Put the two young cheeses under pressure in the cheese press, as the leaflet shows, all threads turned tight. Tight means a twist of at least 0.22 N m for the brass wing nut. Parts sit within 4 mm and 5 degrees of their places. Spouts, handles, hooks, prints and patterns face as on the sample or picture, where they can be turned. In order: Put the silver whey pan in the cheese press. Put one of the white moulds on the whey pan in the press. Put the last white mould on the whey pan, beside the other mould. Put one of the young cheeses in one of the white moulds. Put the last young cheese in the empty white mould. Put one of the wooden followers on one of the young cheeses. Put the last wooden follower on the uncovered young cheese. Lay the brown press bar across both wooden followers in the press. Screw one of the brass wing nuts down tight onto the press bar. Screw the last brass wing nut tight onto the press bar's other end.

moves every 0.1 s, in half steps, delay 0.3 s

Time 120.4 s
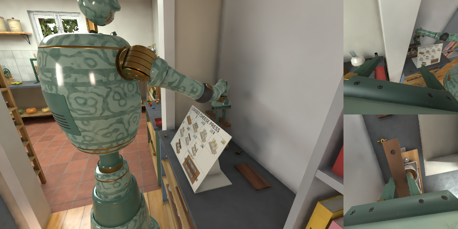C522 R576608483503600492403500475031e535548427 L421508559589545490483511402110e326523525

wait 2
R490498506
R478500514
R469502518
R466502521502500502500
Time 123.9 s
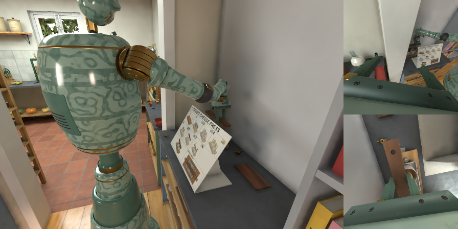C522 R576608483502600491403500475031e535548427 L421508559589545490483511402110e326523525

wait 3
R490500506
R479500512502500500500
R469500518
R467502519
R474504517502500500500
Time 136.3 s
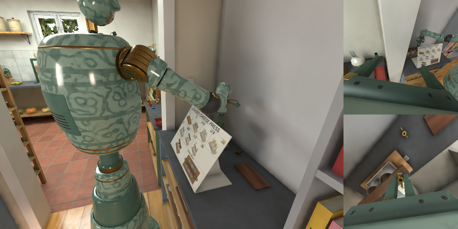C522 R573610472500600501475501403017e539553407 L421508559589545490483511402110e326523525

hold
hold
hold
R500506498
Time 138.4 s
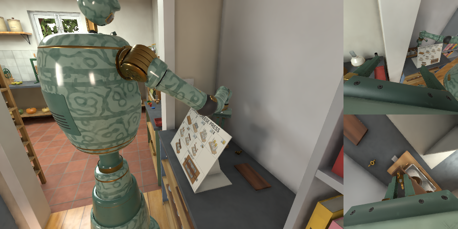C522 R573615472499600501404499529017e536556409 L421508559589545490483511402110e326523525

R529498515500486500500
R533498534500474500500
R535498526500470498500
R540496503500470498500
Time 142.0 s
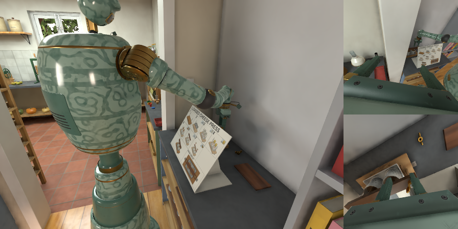C522 R577616477500600501504501400047e536552419 L421508559589545490483511402110e326523525

R461500526500470500500
R483500537500470502500
R508498539502470502500
R530498531502470500500
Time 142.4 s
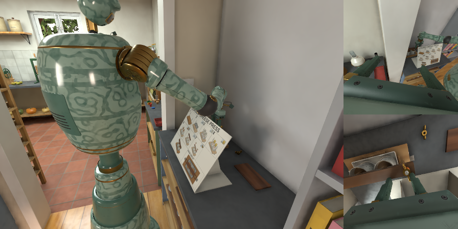C522 R566616476500600501528501404048e536557409 L421508559589545490483511402110e326523525

R540498513500470500500
R539498492500470500500
R525500471500470500500
R506500454500470498500
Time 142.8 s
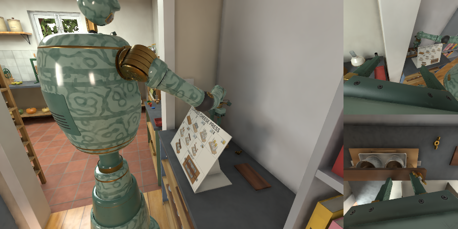C522 R569616483499600501549501413048e535555418 L421508559589545490483511402110e326523525

R485502449500470498500
R468502454500472500500
R472502469500482502500
hold
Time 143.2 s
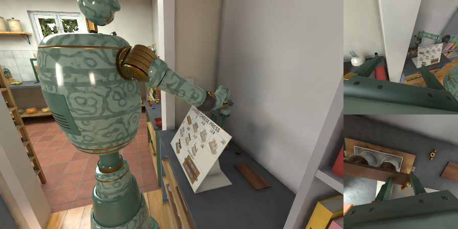C522 R573616477500600501568501427047e536554415 L421508559589545490483511402110e326523525

hold
hold
hold
hold
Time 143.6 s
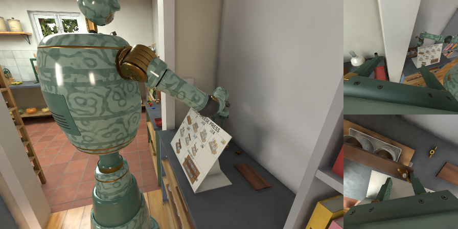C522 R569616472499600501576501435048e537556406 L421508559589545490483511402110e326523525

R513498499
R523498499500500500484
R520500501
R512500501
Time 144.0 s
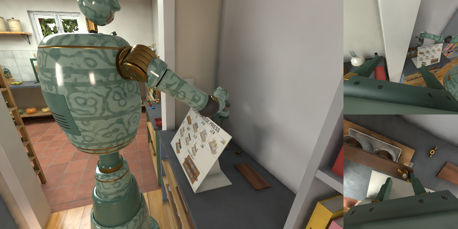C522 R569616472499600501576501435048e537556406 L421508559589545490483511402110e326523525

R506498501
hold
hold
R500500498500500500468
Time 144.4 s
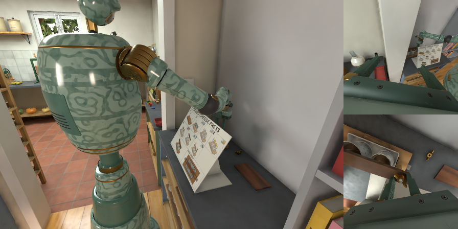C522 R573616472499600501576502435032e538555408 L421508559589545490483511402110e326523525

hold
hold
hold
R500500498500506500500
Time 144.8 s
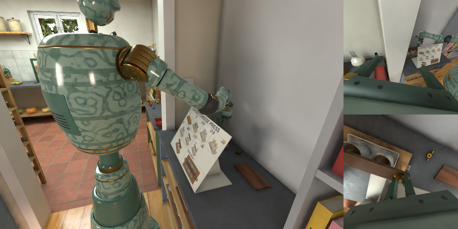C522 R573616472499600501576502435016e538555408 L421508559589545490483511402110e326523525

R500500498500540498500
R500500498498576498500
R500500500498590500500
R500500500498592500500
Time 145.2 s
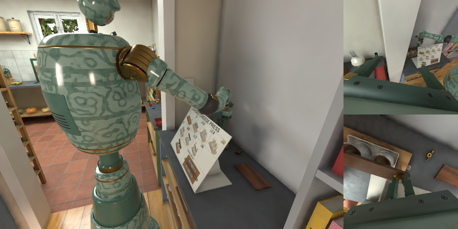C522 R573616472499600501572502430016e538555408 L421508559589545490483511402110e326523525

R500500500500592498500
R500500498500592498500
R500500498500592500500
R500500500498592500500
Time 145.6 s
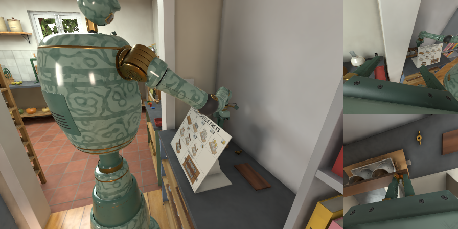C522 R573616472499600501511501401016e537555409 L421508559589545490483511402110e326523525

R500498500498592500500
R500498500500586500500
R500498500500554500500
hold
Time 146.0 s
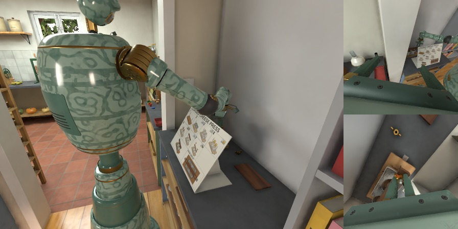C522 R573616472500600501444501417016e537556409 L421508559589545490483511402110e326523525

hold
hold
R500498500500504500524
hold
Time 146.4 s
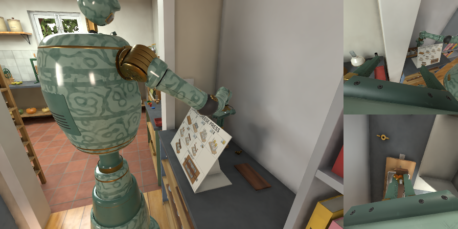C522 R573616472499600501421500438017e537556409 L421508559589545490483511402110e326523525

hold
hold
R498492500
R498478500
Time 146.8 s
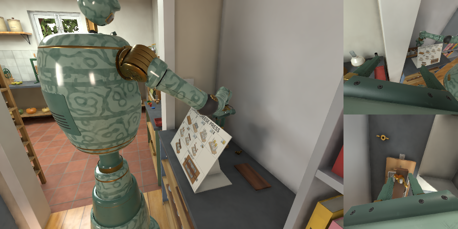C522 R573616472499600501420500439041e537556409 L421508559589545490483511402110e326523525

R502464492
R504452481
R507450459
R514456431
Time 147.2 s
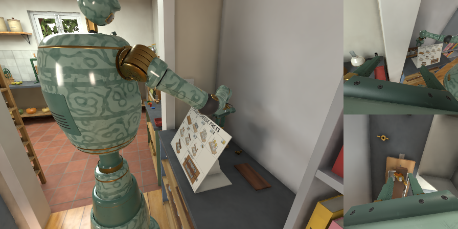C522 R573613472499600501420500440041e538555408 L421508559589545490483511402110e326523525

R515468415
R514482413
R513492427
R509498451
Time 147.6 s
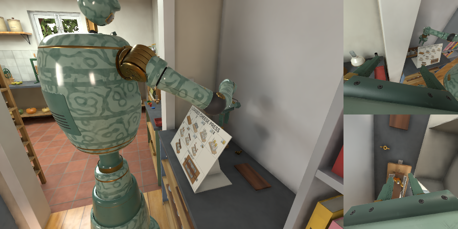C522 R575603461500600502420501440041e541551398 L421508559589545489483511402110e326523525

R505500470
hold
R501498496
hold
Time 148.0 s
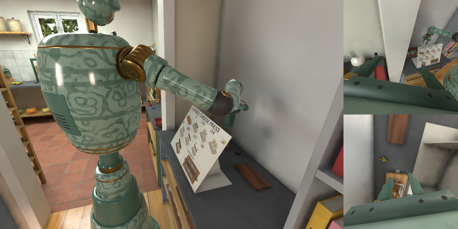C522 R578601447500600501420501440041e543547384 L421508559589545490483511402110e326523525

hold
R500500500
hold
R500500500
hold
R500500500
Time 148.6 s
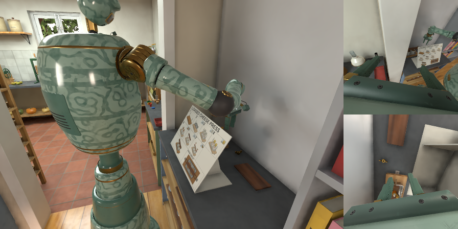C522 R578601446500600501420500440041e543546382 L421508559589545490483511402110e326523525

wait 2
B500500501
B500500509
B501501525
B502502541
B503503553
B503503562
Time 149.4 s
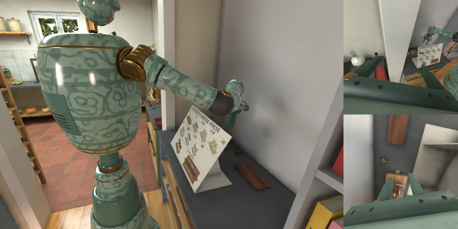C522 R578601448499600501421500439041e543546384 L419508559589545490484511402110e325523524

B502503565
B502503562
B502503553
B502502542
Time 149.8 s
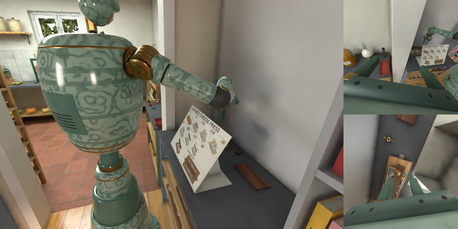C522 R571601474499600501431500427041e547546405 L398508559589545504499511401110e310523510

B501501527
hold
hold
hold
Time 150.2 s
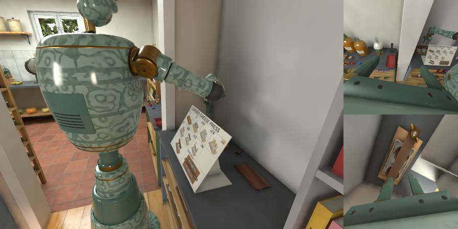C522 R560601500499600501445500417041e547546428 L374508555587544519516511402110e296523492

hold
hold
hold
hold
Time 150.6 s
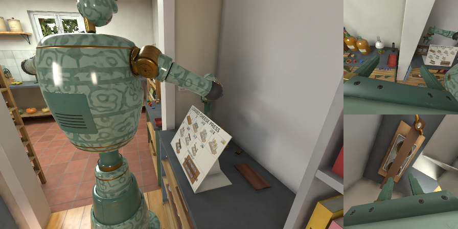C522 R559601503499600501446500416041e547546431 L372508554587545521518511402110e295523490

R504500498500506500538
R506498494500512500500
R510496492498520499500
R514498490498528499500
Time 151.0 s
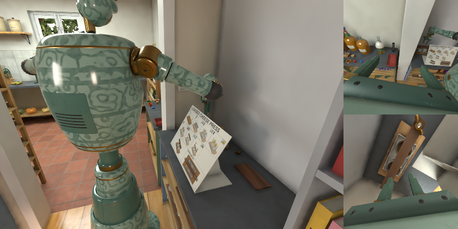C522 R558601503499600501446500416041e547546431 L372508554587545521518511402110e295523490

R515498488498534499500
R515498488497536498500
R512496489497536498500
R511498490497536498500
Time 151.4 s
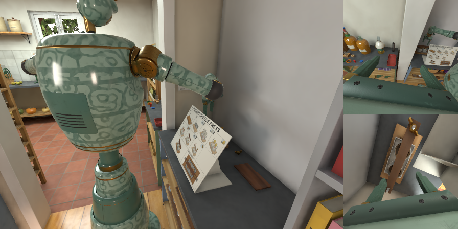C522 R561601502499600500434500425079e548545430 L372508554587545521518511402110e295523490

R511498490496536499500
R510498488496536499500
R509498489496536499500
R509498489496536499500
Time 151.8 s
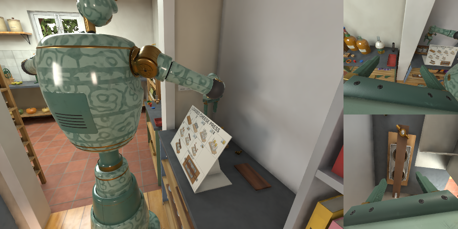C522 R564601499500600498416499446079e548543429 L372508554587545521518511402110e295523490

R508498491496536499500
R509500489498536499500
R509500489498536499500
R508500488498536499500
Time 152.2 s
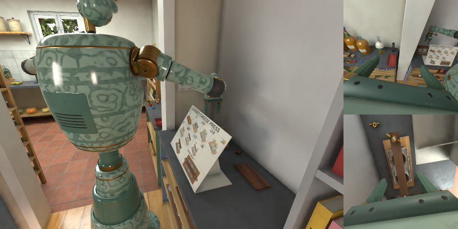C522 R566600497499600494404497472079e549542430 L372508554587545521518511402110e295523490

R510500488498536499500
R510500488498536499500
R510500488500536500500
R510500488501536498500
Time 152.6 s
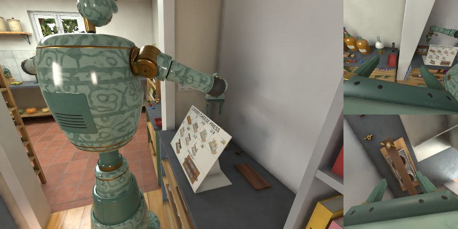C522 R568601495497600493400497500079e550541429 L372508554587545521518511402110e295523490

R511500486499536497500
R511502486498534499500
R511504486501536498500
R513504484501536498500
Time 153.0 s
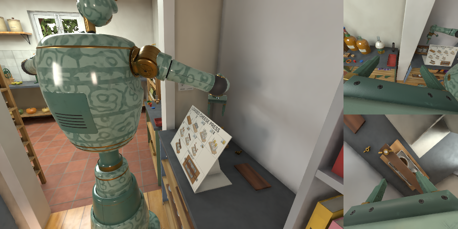C522 R570601492496600494404498528079e550539427 L372508554587545521518511402110e295523490

R514504483499536497500
R515506481499536497500
R517510478499536497500
R517514473499536497500
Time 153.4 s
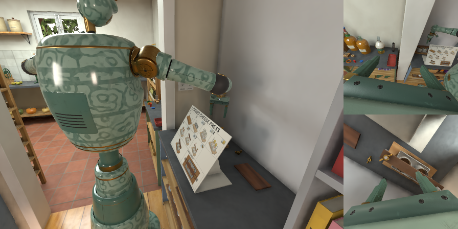C522 R573602489495600495416498554079e551537424 L372508554587545521518511402110e295523490

R520518470499536497500
R523524465499536497500
R525530461501536496500
R526534457501534496500
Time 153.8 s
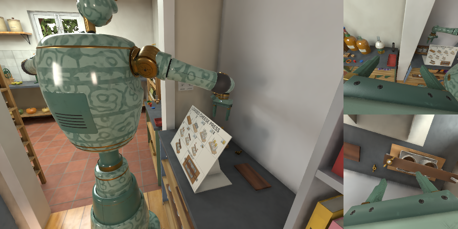C522 R577604484495600495434500575079e552535421 L372508554587545521518511402110e295523490

R527540455501534498500
R527542455502536497500
R526544457501536496500
R524544456501536496500
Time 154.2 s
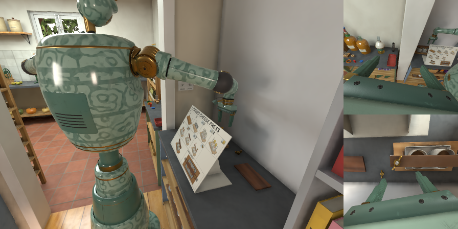C522 R582611476496600497457501590079e552534416 L372508554587545521518511402110e295523490

R523546458502536497500
R526546457502536497500
R524548456501536496500
R526548457501536496500
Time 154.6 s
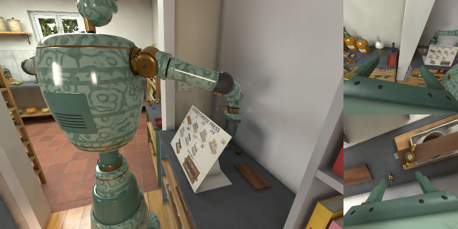C522 R588621466497600498485501599079e552535413 L372508554587545521518511402110e295523490

R526548457501532498500
R523544460501528498500
R517536470499522497500
R513526480499514497500
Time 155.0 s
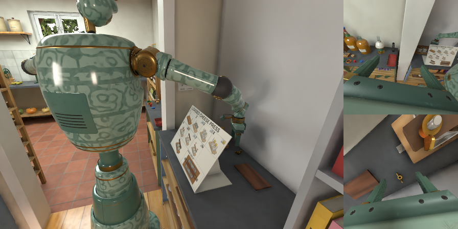C522 R594632457499600500513500599079e550540413 L372508554587545521518511402110e295523490

R507512490
R501502496500502500500
R498500499
hold
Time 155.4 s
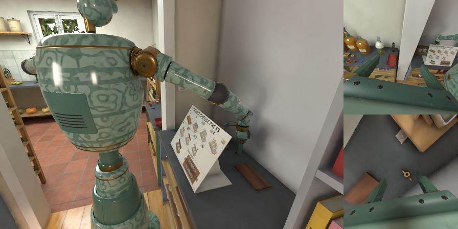C522 R598641450500600500530500595079e548546415 L372508554587545521518511402110e295523490

hold
hold
R501500498500496500500
R504502498500490500500
R504504498500482500500
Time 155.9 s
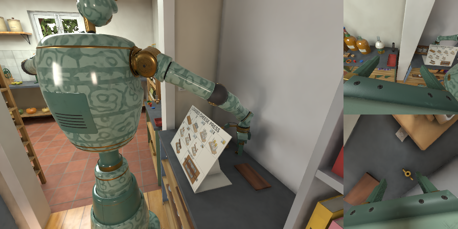C522 R598641449500600500531500595079e548547415 L372508554587545521518511402110e295523490

R505506496500478500500
R507506497500476500500
R505508496500478500500
R505518496500486500500
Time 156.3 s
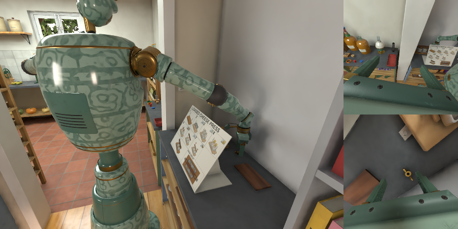C522 R599642449500600500521500598079e547547416 L372508554587545521518511402110e295523490

R504526498
R503528499
R500524500
R497514501
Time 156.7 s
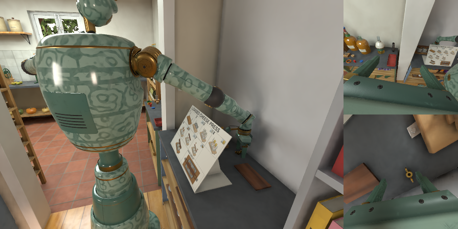C522 R600645448499600500508500600079e546551419 L372508554587545521518511402110e295523490

hold
hold
R500500500501500498460
R500500500500500500460
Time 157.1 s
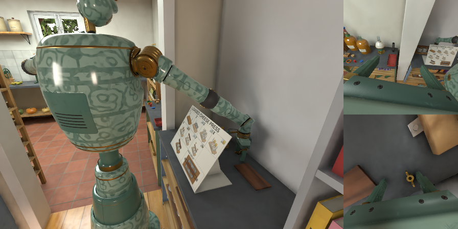C522 R600650448500600500508500600079e542555428 L372508554587545521518511402110e295523490

R501498498500500500460
R500500500500498500462
hold
R498500499500500500500
